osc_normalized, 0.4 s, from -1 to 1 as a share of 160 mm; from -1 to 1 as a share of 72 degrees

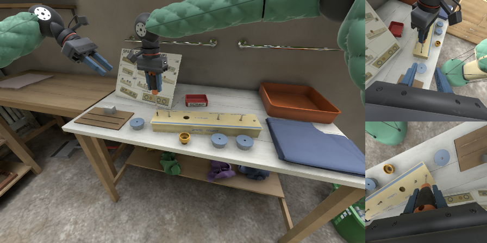R 716 170 193, 0 0 -100, 33 95 0, 33. L 687 341 272, 0 -71 -71, -100 -1 0, 44. Base. Camera 149 12 439, 81 6 -59, 8 -100 0

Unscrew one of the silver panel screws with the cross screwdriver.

[-0.014, -0.009, -0.017, -0.001, -0.003, -0.536, 1.00, -0.003, 0.002, 0.001, 0.000, 0.000, 0.000, 0.19, 0.000, 0.000, 0.000]
